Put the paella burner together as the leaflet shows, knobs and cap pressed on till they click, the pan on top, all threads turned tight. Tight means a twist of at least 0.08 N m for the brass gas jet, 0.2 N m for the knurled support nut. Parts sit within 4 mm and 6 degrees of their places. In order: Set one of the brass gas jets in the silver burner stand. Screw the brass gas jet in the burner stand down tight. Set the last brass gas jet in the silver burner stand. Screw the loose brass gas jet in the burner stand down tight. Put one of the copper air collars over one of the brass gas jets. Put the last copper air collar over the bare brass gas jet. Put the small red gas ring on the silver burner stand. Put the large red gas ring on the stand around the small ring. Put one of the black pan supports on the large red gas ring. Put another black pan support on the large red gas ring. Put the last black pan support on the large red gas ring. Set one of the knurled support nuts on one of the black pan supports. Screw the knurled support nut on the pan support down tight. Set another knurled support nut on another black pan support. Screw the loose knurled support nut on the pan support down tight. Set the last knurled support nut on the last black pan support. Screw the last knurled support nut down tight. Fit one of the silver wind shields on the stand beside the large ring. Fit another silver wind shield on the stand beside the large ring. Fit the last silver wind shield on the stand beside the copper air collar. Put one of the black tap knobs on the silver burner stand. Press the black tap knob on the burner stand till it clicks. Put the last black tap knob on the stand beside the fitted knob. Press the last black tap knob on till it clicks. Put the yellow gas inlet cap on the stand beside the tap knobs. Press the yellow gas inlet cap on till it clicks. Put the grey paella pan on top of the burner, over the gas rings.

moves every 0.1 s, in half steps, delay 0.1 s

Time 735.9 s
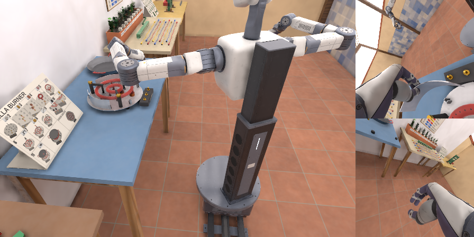C539 R647647634500600500435500576017t515531624i524563625m506562625r490541566l478539560e717605554 L438655573500591542403511478000t515460624i525450625m506447624r490457556l478458551e445614477

L490518407498538499500t504483493i496510496m500506497
L492544421497534500500
L494572442499524502500
L497580468500514500500
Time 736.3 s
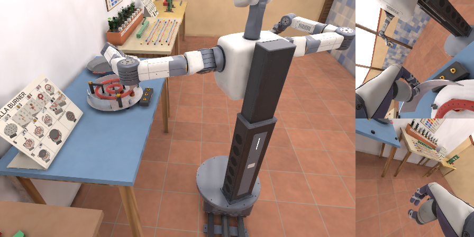C539 R647647634500600500435500576017t515531624i524563625m506562625r490541566l478539560e717605554 L436663557509591541401510500000t515460624i524449626m506447624r490457556l478458551e446611473

L498568486
L500542497
L500520500
hold
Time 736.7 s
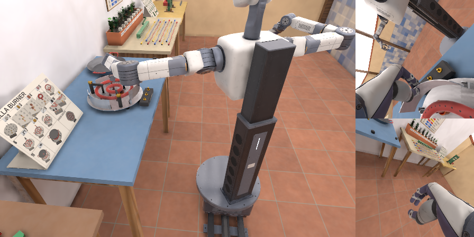C539 R647647634500600500435500576017t515531624i524563625m506562625r490541566l478539560e717605554 L436673556511591541401511503000t515460624i524449626m506447624r490457556l478458551e446613473

hold
hold
hold
L502500501494500501500
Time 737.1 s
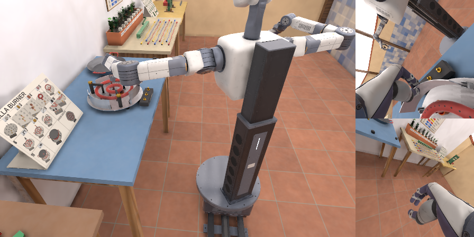C539 R647647634500600500435500576017t515531624i524563625m506562625r490541566l478539560e717605554 L436673556511591541401511502000t515460624i524449626m506447624r490457556l478458551e446613473

L503502502489500502500
L502506504488500503500
L502508504490500503500
L502508501
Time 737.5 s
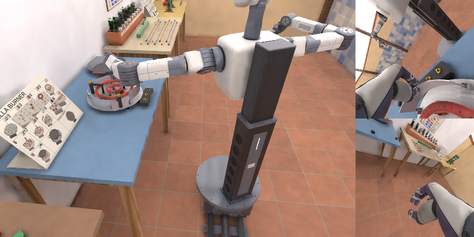C539 R647647634500600500435500576017t515531624i524563625m506562625r490541566l478539560e717605554 L437674556509594534400509502000t515460624i524449626m506447624r490457556l478458551e446614475

L500508500
L500508500
L500508500
L500508500
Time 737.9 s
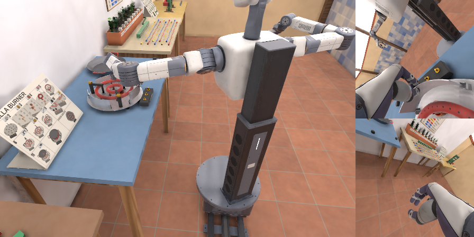C539 R647647634500600500435500576017t515531624i524563625m506562625r490541566l478539560e717605554 L437676556509594534400509502000t515460624i524449626m506447624r490457556l478458551e446615476

L500510500
L500510500
L500512500
L500512500
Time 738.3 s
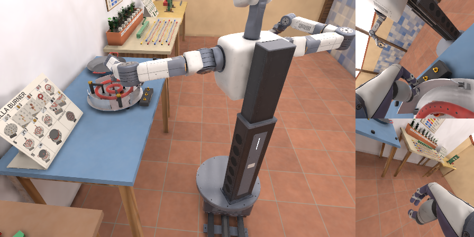C539 R647647634500600500435500576017t515531624i524563625m506562625r490541566l478539560e717605554 L437678556509594534400509502000t515460624i524449626m506447624r490457556l478458551e446616476

L500512500i497512495m499505498
L500512500
L500500500
hold
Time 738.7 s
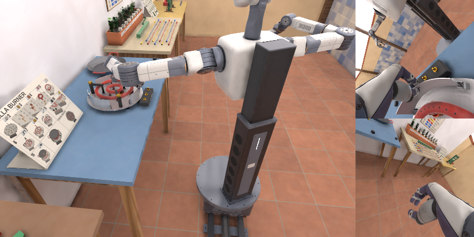C539 R647647634500600500435500576017t515531624i524563625m506562625r490541566l478539560e717605554 L437679556509594534400509502000t515459624i524449626m506447625r490457556l478458551e446616476

hold
hold
hold
hold
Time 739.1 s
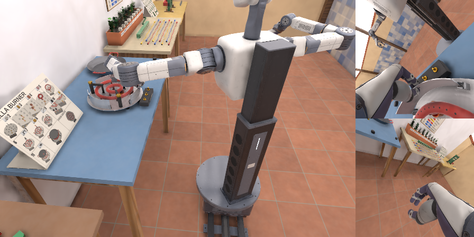C539 R647647634500600500435500576017t515531624i524563625m506562625r490541566l478539560e717605554 L437679556509594534400509502000t515459624i524449626m506447625r490457556l478458551e446616476

L498502499
L498506499
L497512500
L497516500
L498500499
hold
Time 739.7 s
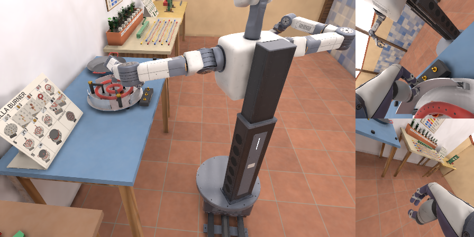C539 R647647634500600500435500576017t515531624i524563625m506562625r490541566l478539560e717605554 L437679556509594534400509502000t514459624i524449626m506446625r490457556l478458551e446616476

hold
Lt505485494i496513494m500506497
hold
hold
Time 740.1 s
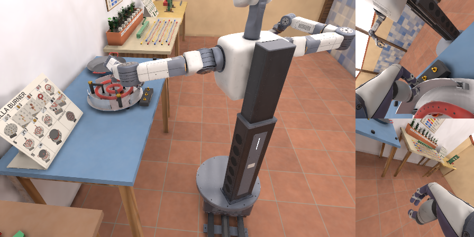C539 R647647634500600500435500576017t515531624i524563625m506562625r490541566l478539560e717605554 L437679556509594534400509502000t515459624i525449626m506447625r490457556l478458551e446616476

L497488500
L498478499
L500470500
L502472501
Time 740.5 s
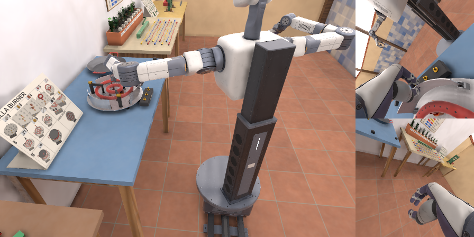C539 R646647634500600500435500576017t515531624i524563625m506562625r490541566l478539560e717605554 L436676556509594534400509501000t516459624i525449626m506447625r490457556l478458551e446615476

L502482501
L500494500
hold
hold
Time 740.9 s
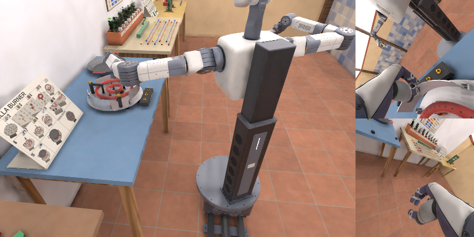C539 R647647634500600500435500576017t515531624i524563625m506562625r490541566l478539560e717605554 L436673556509594534400509502000t515460624i525450625m506446625r490457556l478458551e446614475

L500500500497498498500
L499504502491498496500
L499506502489498494500
L499510502
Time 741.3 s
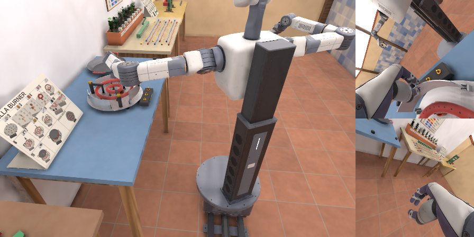C539 R647647634500600500435500576017t515531624i524563625m506562625r490541566l478539560e717605554 L436674556511595530401511500000t515460624i525450625m506446625r490457556l478458551e445616477

L498510499
L498508499
L500506500
L500508500
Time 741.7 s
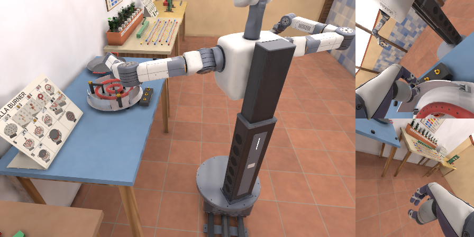C539 R647647634500600500435500576017t515531624i524563625m506562625r490541566l478539560e717605554 L436675556511595529401512500000t515460624i525450625m506446625r490457556l478458551e445617478

L500510500
L500510500
L500510500
L501510498
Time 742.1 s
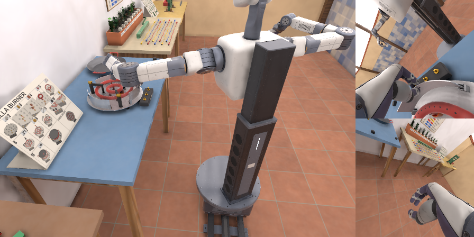C539 R647647634500600500435500576017t515531624i524563625m506562625r490541566l478539560e717605554 L436678556511595529401512500000t515460624i525450625m506446625r490457556l478458551e445617478

L500510500
L500510500
L500512500
L500512500
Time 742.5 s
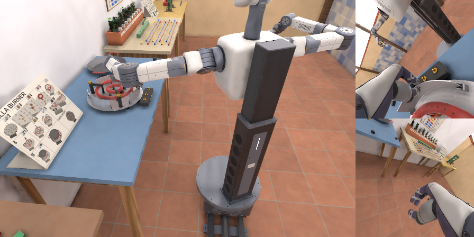C539 R647647634500600500435500576017t515531624i524563625m506562625r490541566l478539560e717605554 L436680556511595529401512500000t515460624i525450625m506446625r490457556l478458551e445618479

L500512500
L500510500
L500508500
hold
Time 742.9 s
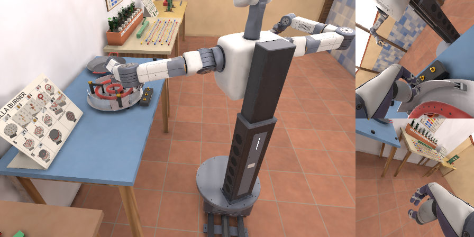C539 R647647634500600500435500576017t515531624i524563625m506562625r490541566l478539560e717605554 L436682556511595529401512500000t515460624i525450625m506446625r490457556l478458551e445619479

L500500500
hold
hold
hold
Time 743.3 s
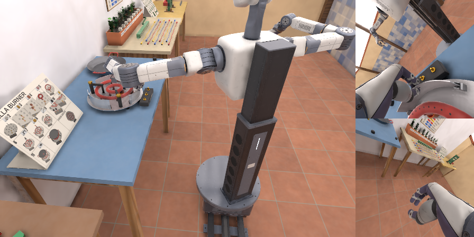C539 R647647634500600500435500576017t515531624i524563625m506562625r490541566l478539560e717605554 L436682556511595529401512500000t515460624i525450625m506446625r490457556l478458551e445618479

hold
hold
Lt503489496i496509496m500505498
Lt501497499i499503499m500501499
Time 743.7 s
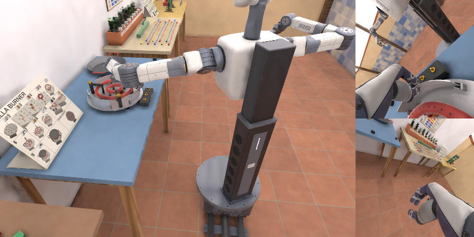C539 R647647634500600500435500576017t515531624i524563625m506562625r490541566l478539560e717605554 L436682556511595529401512500000t515460624i525449625m506446625r490457556l478458551e445618479

Lt500501500i500499500m500499500
Lt500503500i501497500m500496500
Lt500505500i501494500m500495500
Lt500509500i501487500m500492500r500501502l500501501
Lt500507500i499491500m500495500r500502506l501502505
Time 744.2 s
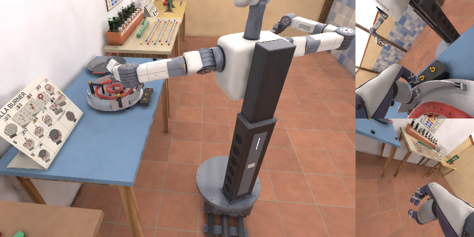C539 R647647634500600500435500576017t515531624i524563625m506562625r490541566l478539560e717605554 L436682556511595529401512500013t515467624i526440626m506439625r490458557l478459551e445619479

Lt500503500i498495500r500502505l500502504
Lr500502504l501501506
Li499500500r500502504
Ll501500504
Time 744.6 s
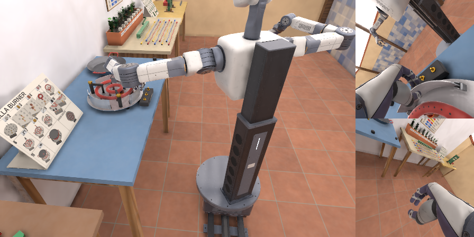C539 R647647634500600500435500576017t515531624i524563625m506562625r490541566l478539560e717605554 L436682556511595529401512500016t515469624i524438625m506438625r490460562l479461557e445619479

Lr500500502l500500502
Lr500499502
hold
L503486500497494500500
L508466503496484499500
L512456504494474501500
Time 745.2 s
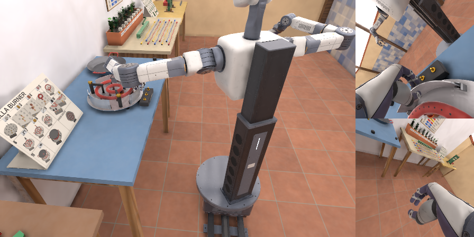C539 R646647634500600500435500576017t515531624i524563625m506562625r490541566l478539560e717605554 L437680556511596528401512497016t515469624i524438625m506438625r490460566l479461559e445617477

L515462507494466501500
L518468506493462502500
L517472508493462502500
L517472508493462500500
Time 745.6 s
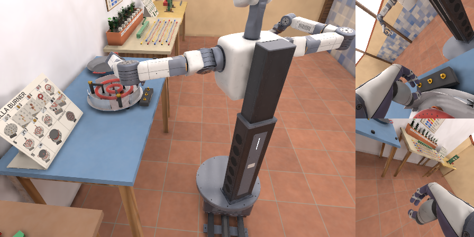C539 R647647634500600500435500576017t515531624i524563625m506562625r490541566l478539560e717605554 L440672557502597524405509470016t515469624i524438625m506438625r490460566l479461559e447610470

L517472508494462498500
L517472508494462498500
L517472508493462500500
L517474508493462500500
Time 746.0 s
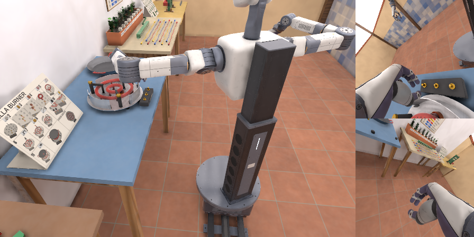C539 R647647634500600500435500576017t515531624i524563625m506562625r490541566l478539560e717605554 L443666559497598519417508445016t515469624i524438625m506438625r490460566l479461559e449603465

L515474507494462498500
L515472507492460497500
L514472508492460497500
L517472508494462495500
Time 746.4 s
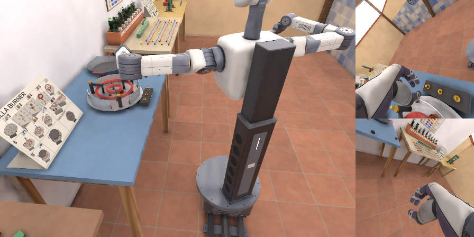C539 R647647634500600500435500576017t515531624i524563625m506562625r490541566l478539560e717605554 L446661560494599512435505424016t515469624i524438625m506438625r490460566l479461559e452598461

L517472508494462495500
L517474508494462495500
L516474509494460495500
L514472508495460494500
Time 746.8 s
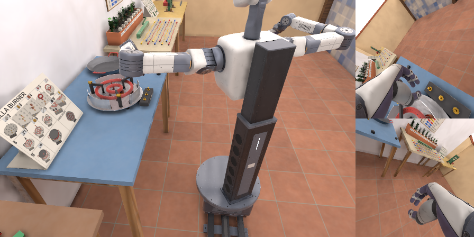C539 R647647634500600500435500576017t515531624i524563625m506562625r490541566l478539560e717605554 L449656561494600507455503411016t515469624i524438625m506438625r490460566l479461559e454593459

L515472507495460494500
L515472507496462495500
L514472508498462493500
L514474508498464493500
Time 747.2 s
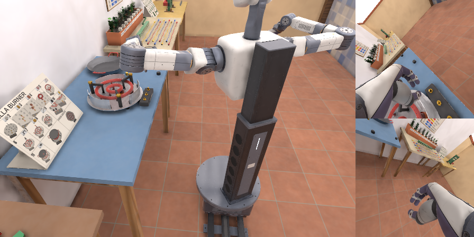C539 R647647634500600500435500576017t515531624i524563625m506562625r490541566l478539560e717605554 L452650562497600502484501401016t515469624i524438625m506438625r490460566l479461559e456587458

L512478507498468493500
L508486503498478496500
L503494502500488497500
hold
